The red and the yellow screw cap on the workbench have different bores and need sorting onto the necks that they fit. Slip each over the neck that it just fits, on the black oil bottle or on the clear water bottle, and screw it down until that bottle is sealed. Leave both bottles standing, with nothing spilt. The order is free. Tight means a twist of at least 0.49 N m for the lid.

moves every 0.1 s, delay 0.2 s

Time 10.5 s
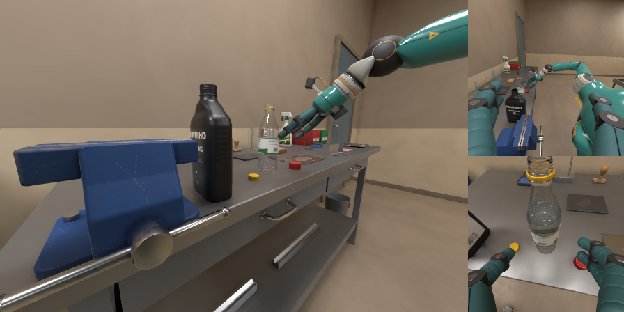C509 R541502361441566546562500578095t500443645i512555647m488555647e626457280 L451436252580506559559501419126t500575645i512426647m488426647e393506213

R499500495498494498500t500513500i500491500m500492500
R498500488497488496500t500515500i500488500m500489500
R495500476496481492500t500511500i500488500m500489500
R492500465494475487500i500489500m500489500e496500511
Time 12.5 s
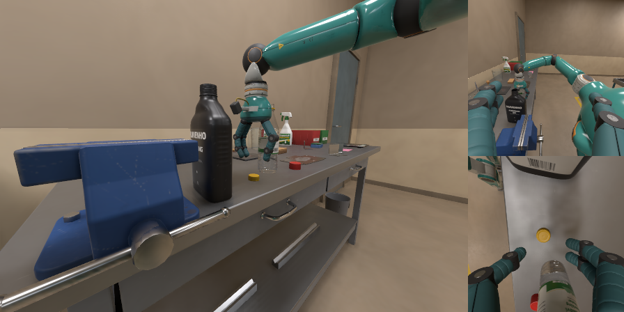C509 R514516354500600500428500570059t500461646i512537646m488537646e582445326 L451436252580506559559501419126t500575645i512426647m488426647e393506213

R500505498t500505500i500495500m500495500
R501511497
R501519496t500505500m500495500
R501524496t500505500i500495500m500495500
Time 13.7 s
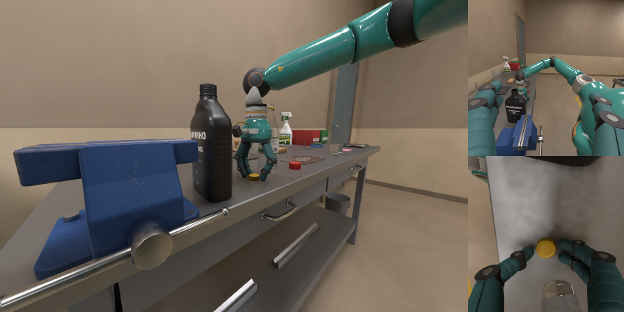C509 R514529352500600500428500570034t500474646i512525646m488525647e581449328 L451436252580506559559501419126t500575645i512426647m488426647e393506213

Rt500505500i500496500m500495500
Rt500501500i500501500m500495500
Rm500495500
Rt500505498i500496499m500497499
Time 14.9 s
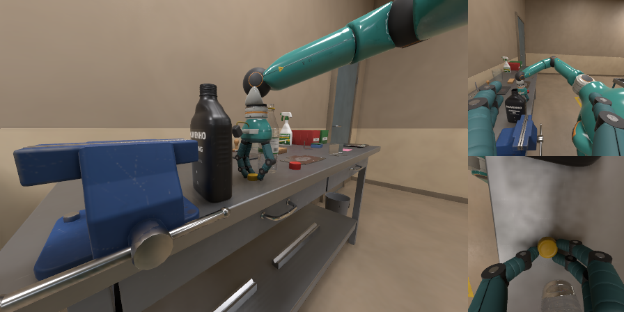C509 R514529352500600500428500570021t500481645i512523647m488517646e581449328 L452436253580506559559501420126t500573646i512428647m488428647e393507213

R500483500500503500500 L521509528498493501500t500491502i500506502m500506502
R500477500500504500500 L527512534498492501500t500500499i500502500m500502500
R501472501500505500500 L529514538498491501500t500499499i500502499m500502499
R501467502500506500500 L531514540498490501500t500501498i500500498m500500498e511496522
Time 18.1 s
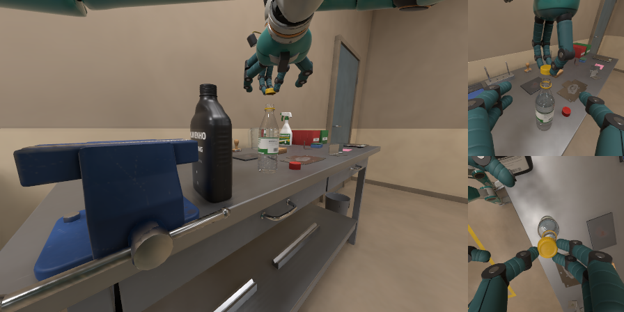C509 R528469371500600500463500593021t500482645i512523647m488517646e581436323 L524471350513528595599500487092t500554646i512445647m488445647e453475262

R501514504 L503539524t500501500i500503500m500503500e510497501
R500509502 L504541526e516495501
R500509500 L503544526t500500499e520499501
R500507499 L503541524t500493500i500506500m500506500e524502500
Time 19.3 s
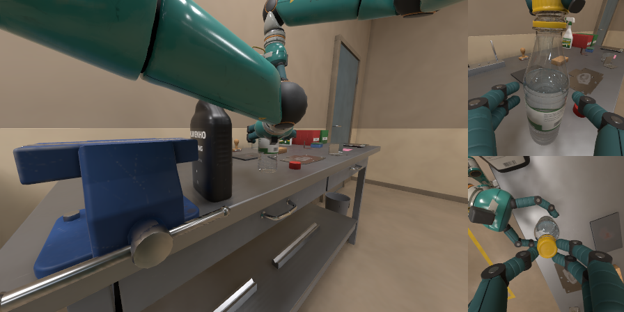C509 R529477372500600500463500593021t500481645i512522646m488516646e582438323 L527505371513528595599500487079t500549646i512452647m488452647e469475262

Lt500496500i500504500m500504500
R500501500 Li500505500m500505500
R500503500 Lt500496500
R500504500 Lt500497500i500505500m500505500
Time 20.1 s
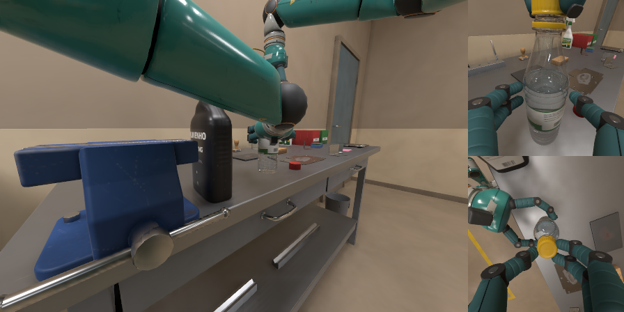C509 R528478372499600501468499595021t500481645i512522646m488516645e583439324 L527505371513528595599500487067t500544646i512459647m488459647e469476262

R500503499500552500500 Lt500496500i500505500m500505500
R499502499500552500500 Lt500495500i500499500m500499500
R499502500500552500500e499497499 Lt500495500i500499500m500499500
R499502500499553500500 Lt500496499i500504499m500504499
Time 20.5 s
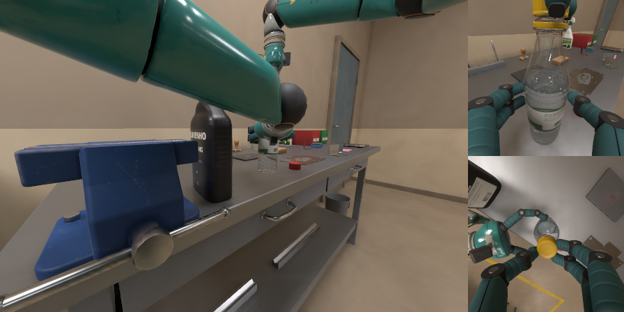C509 R528479372500600501538500593020t500481645i512522646m488515645e583439324 L527505371513528595599500487060t500540646i512463647m488463647e469476262

R499502501499553500500 Lt500488498i500513498m500513498
R499502501500552500500 Lt500480495i500520496m500521496
R499502501500552500500 Lt500476494i500521496m500521496
R499502501500552500500e499496499 Lt500474493i500520496m500521496
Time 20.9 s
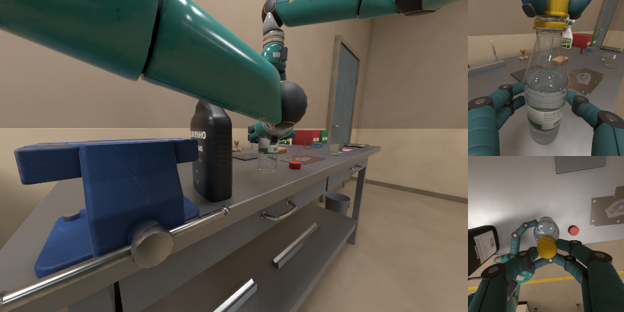C509 R527478372500600500591500541020t500481645i512521646m488515645e582438324 L527505371513528595599500487057t500538646i512464646m488464646e469476262

R500502502500553500500 Li500520496
R500502502500553500500
R500502502500552500500 Li500519496
R500502502500552500500
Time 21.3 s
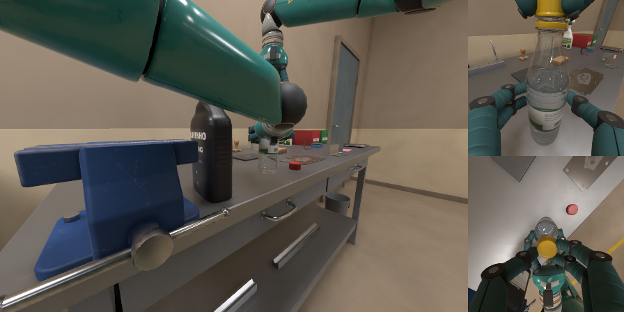C509 R527479372500600500594500467020t500481645i512521646m488515645e582437323 L528505371513528595599500487054t500537645i512466646m488466646e470476261

R501501503500552500500e499498499
R501501502500552500500
R501501502500552500500
R502501502500552501500
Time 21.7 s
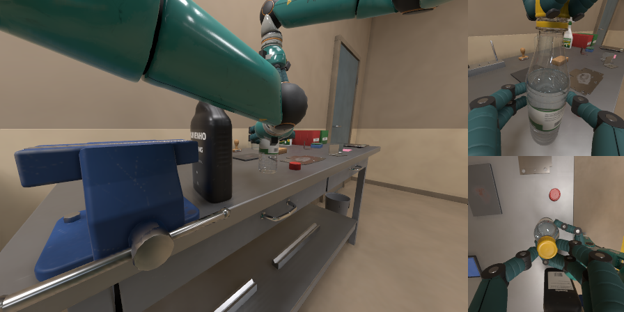C509 R527479373500600500546500411020t500481645i512521646m488515645e581436323 L528505371513528595599500487053t500537645i512466646m488466646e470476262

R502501502500551501500e501497498
R502501501500551500500
R502501501500552500500
R502501501500552500500
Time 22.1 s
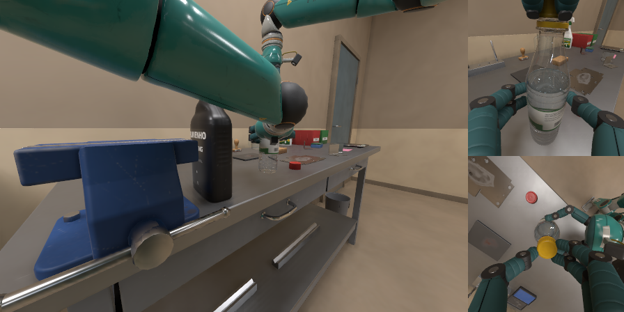C509 R527479373500600500472500404020t500481645i512521646m488515645e581435323 L528505371513528595599501487053t500537645i512466646m488466646e469476262

R502501500500550500500
R501500500500541500500e501497498
R501500500500532500500
R501501500500527500500
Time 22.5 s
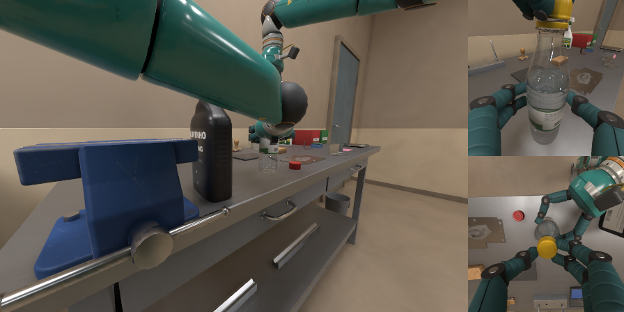C509 R528479373500600500415500448020t500481645i512521646m488515645e581435323 L528505370513528595599500486053t500537645i512466646m488466647e469476262

R501500500500525500500
R501500500500516500500
R500500500500507500500t500521491i500480492m500490497
hold
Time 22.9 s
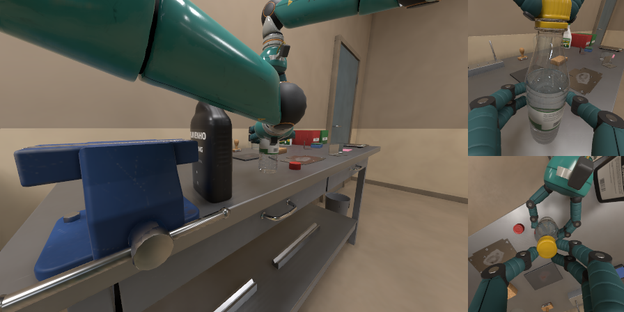C509 R528479373500600500402500482019t500482645i512522646m488514645e581435323 L528505370514528595599500486053t500536645i512466647m488465647e469476262

R500500499
hold
Rt500515494i500483494m500493497
Rt500505498i500494498m500498499
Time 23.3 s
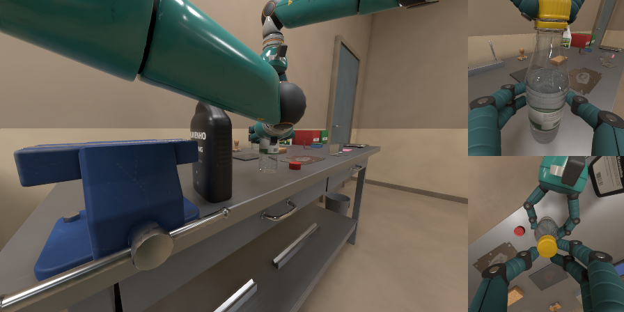C509 R528479373500600500401500484018t500482645i512522646m488513645e581435323 L528505370514528595599500485053t500536645i512466647m488465647e468476262

Rt500499500i500501500m500501500
Rt500498500i500502500m500502500
Rt500497500i500503500m500503500
Rt500496500i500504500m500504500
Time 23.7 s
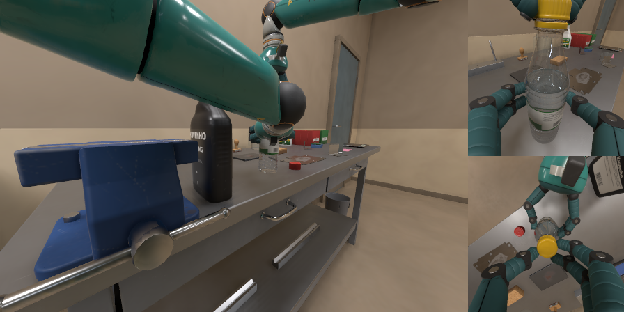C509 R528479373500600500401500484021t500481645i512524646m488515645e581435323 L528505370514528595599500486053t500536645i512466647m488465647e469476262

Rt500491500i500508500m500512500
Rm500514500
R500500500t500495500i500502500m500514501
Ri500498500m500506501
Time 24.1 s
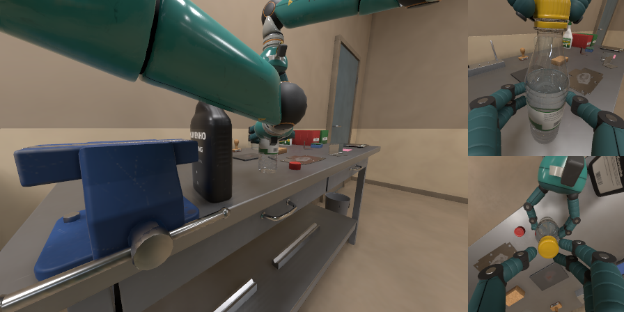C509 R528479373500600500401500485034t500475645i512529646m488522646e581435323 L527505371513528595599500487053t500536645i512466647m488465647e469476262

Ri500496500m500500501
Rm500497500
R500500500500498500500m500497500
R500500500500492500500
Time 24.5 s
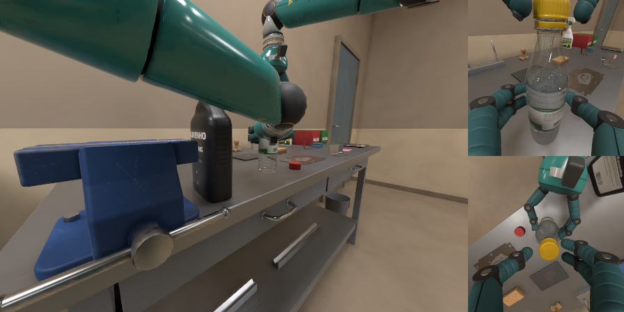C509 R528479373500600500401500485041t500471645i512529646m488530647e581435322 L527505371513528595599500487053t500536645i512466647m488465647e469476262

R500501500500485500500
R500501500500481500500
R499501500500481500500
R499501500500488500500
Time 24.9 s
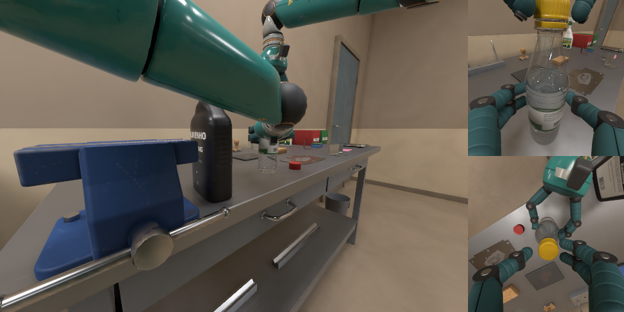C509 R528479373500600500405500470040t500471645i512528646m488528646e581435323 L527505371513528595599500487053t500536645i512466647m488465647e469476262

hold
hold
R500500499500500500500t500503500i500497500m500496500
Rt500504500i500496500m500495500
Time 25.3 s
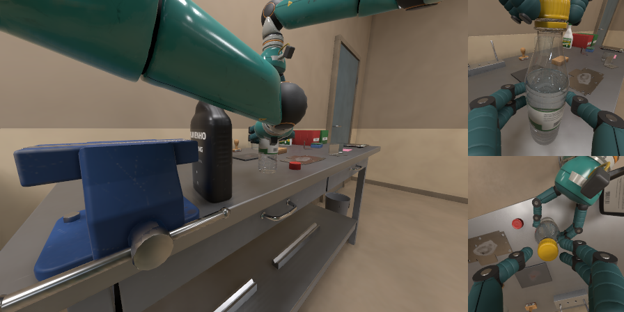C509 R528480373500600500410500457039t500471645i512528646m488528646e581436323 L527505371513528595599500487053t500536645i512466647m488465647e469476262

Rt500504500i500496500
Rt500504500i500496500m500495500
Rt500504500i500496500m500495500
Rt500504500i500496500
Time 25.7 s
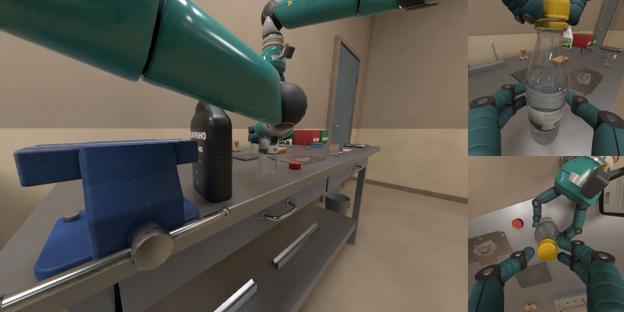C509 R528480373500600500410500457032t500475645i512524646m488524646e581436323 L527505371513528595599500487053t500536645i512466647m488465647e469476262

Rt500504500i500496500m500495500
Rt500501500i500501500m500501500
Rt500507497i500495498m500494498
R500501500500502500500t500516494i500488496m500487496
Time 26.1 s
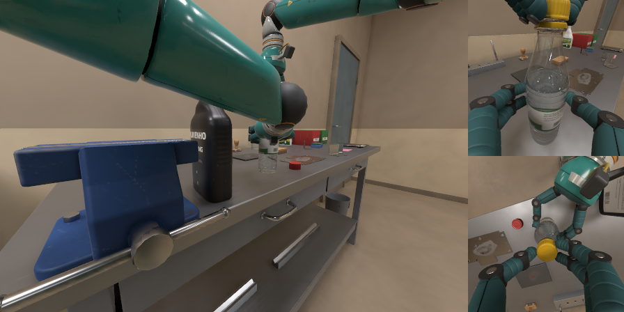C509 R528480373500600500410500457025t500478645i512521647m488520647e581436323 L527505371513528595599500487053t500536645i512466647m488465647e469476262

R500501500500511500500t500522490i500482494m500481493
R500500500500520500500t500521491
R501500500500525500500t500521491i500483495e500496498
R501500500500524500500 Lt500477494i500520495m500521494
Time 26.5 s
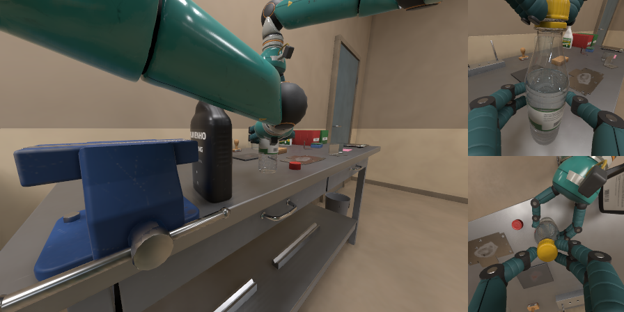C509 R528480373500600500406500467022t500481644i512520646m488518646e581436323 L528505371513528595599500487053t500536645i512465647m488465647e469476262

R500500500500516500500i500483494
hold
hold
Rt500516494i500488496m500486495
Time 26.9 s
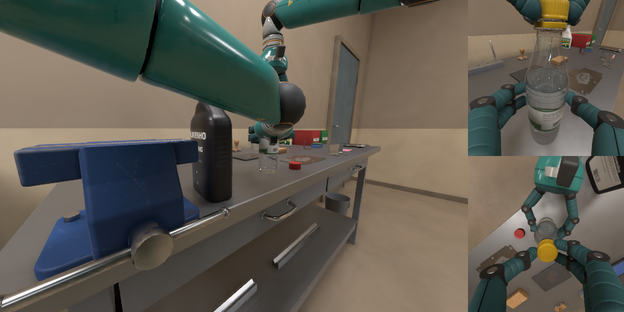C509 R528480373500600500400500492022t500480644i512519646m488519646e581435322 L528505371514528595599500486053t500536645i512465647m488465647e469476262

Rt500506498i500496499m500495499
Rt500499500i500501500m500501500
Rt500498500i500503500m500502500
Rt500497500i500504500m500503500
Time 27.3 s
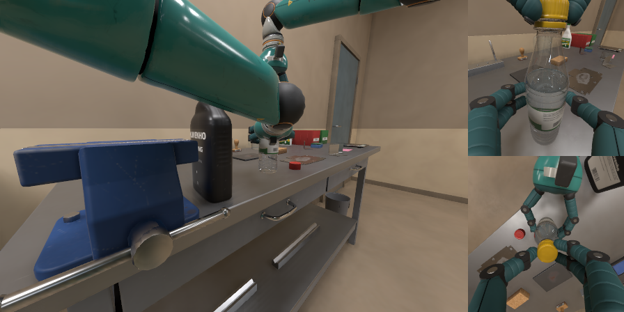C509 R528480373500600500400500493023t500480645i512519646m488520647e581435322 L528505371514528595599500486053t500536645i512465647m488465647e469476262

Rt500496500i500505500m500503500
Rt500494500i500506500m500505500
hold
Ri500503501
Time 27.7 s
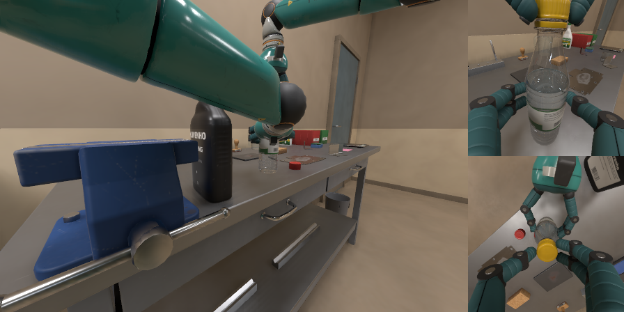C509 R528480373500600500400500493029t500477645i512523646m488523647e581435322 L528505371513528595599500486053t500536645i512466646m488466646e469476262

Rt500499501
hold
hold
R500500500500499500500
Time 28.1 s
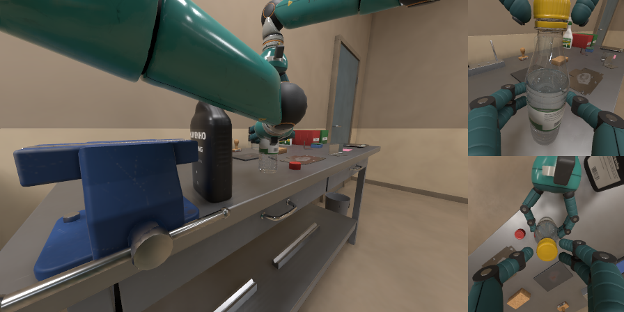C509 R528480373500600500400500494038t500472645i512528647m488527647e581435322 L528505371513528595599500487053t500536645i512466646m488466646e469476262

R500498500500492500500
R500497501500484500500
R499496502500481500500
R499496502500481500500
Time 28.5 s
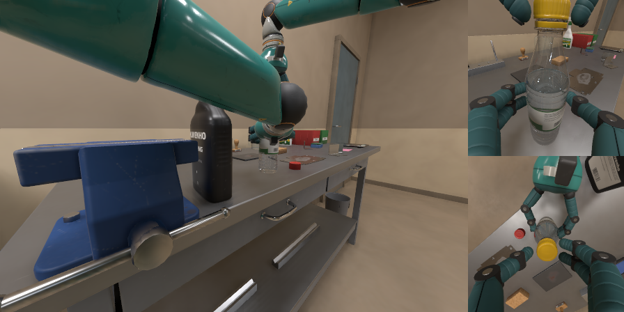C509 R528479373500600500401500486038t500472646i512528647m488527647e581435322 L528505371513528595599500487053t500536645i512466646m488466646e469476262

R499497501500488500500
R500499500
hold
hold
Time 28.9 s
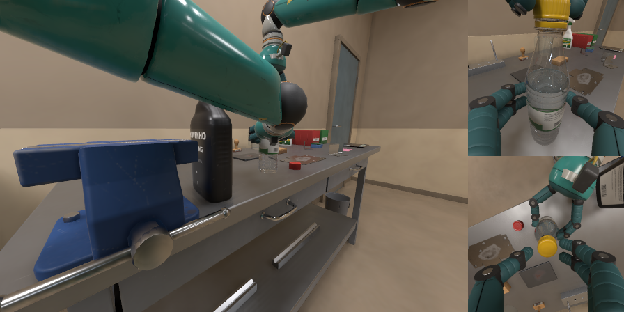C509 R528478374500600500406500465038t500472646i512528647m488527647e580435323 L528505371513528595599500487053t500536645i512466646m488466646e469476262

R500500499t500506500i500494500m500495500
hold
R500500499t500506500i500494500m500495500
Rt500506500i500494500m500495500
Rt500506500i500499500m500495500
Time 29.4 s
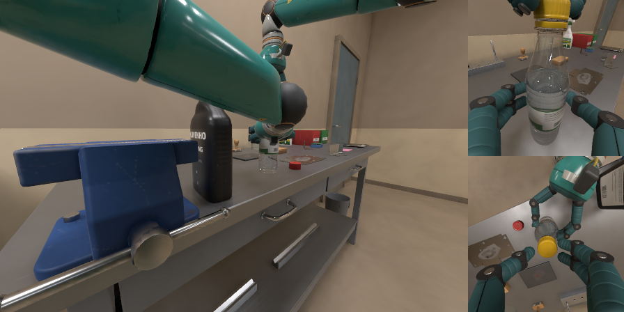C509 R528478373500600500406500465030t500477646i512524647m488523647e580435323 L528505371513528595599500487053t500536645i512466646m488466646e469476262

Rt500501499i500500499m500495500
Rt500500499m500495500
Rt500507498i500493498m500497499
Rt500516495i500487497m500491497
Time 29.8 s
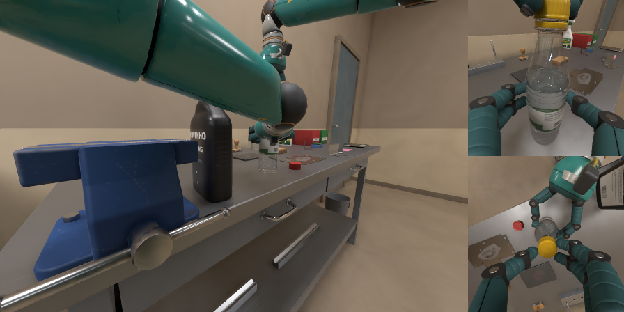C509 R528478373500600500406500465025t500479646i512524647m488519647e581435323 L528505371513528595599500487053t500536645i512466646m488466646e469476262

Rt500520492i500484495m500488495
hold
Ri500484495
Rt500518493i500483495m500488496
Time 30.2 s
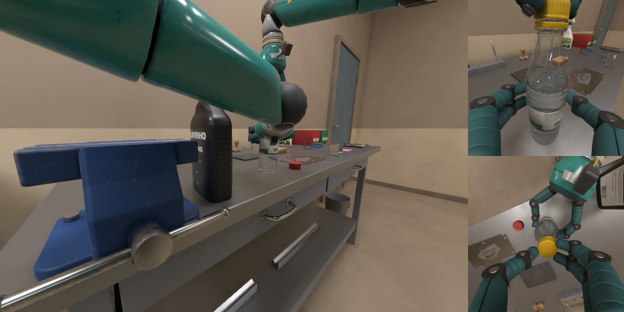C509 R528478373500600500406500465022t500481645i512522647m488518646e581435323 L527505371513528595599500487053t500536645i512466646m488466646e469476262

R500502500m500488495
R500504500500501500500t500519492m500487495
R500504499500507500500i500482494
R501504499500514500500t500522491i500481494m500486495
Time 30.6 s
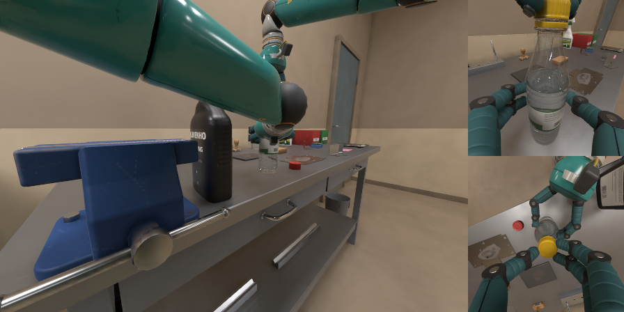C509 R528478373500600500406500465021t500481645i512522647m488517646e581435323 L527505371513528595599500487053t500536645i512466646m488466646e469476262

R501503500500517500500t500524489i500479493m500484494
R501503500500517500500
R501503500500512499500
hold
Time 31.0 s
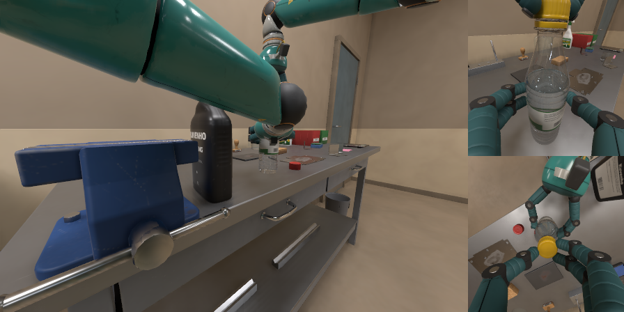C509 R528479373499600500401499483021t500482645i512522647m488517646e581435323 L527505371513528595599500486053t500536645i512466646m488466646e469476262

hold
R500504500499507500500
R501504500499513500500
R501504500500516500500
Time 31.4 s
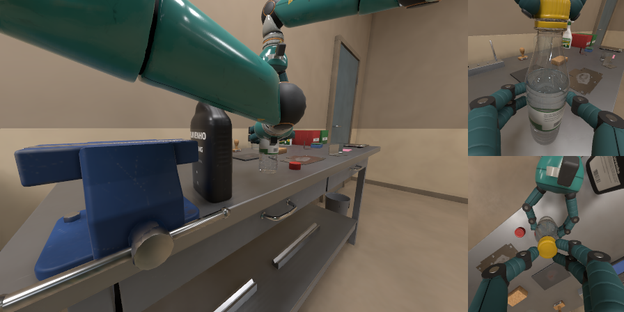C509 R528479373500600500401500490021t500481645i512521647m488517646e581435323 L528505371514528595599500486053t500536645i512466646m488466646e469476262

R501504500500515500500
R500504500500510500500
hold
hold
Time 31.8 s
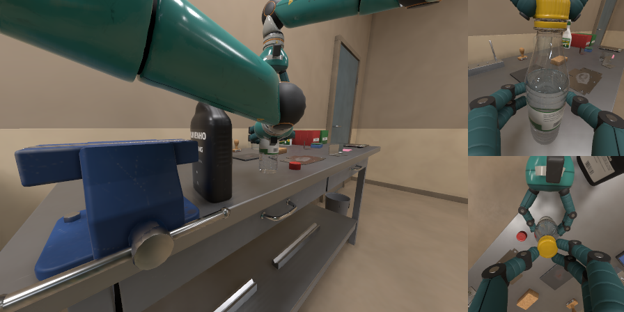C509 R528479373500600500400500508019t500482645i512522647m488515646e581435323 L528505370514528595599500485053t500536645i512466647m488466646e468476262

Rt500517493i500484495m500490496 Lt500483497i500516497m500516497
Rt500506498i500494499m500496499 Lt500494499i500505499m500506499
Rt500499500i500501500m500501500 Lt500501500i500499500m500499500
Rt500498500i500502500m500502500 Lt500502500i500498500m500498500
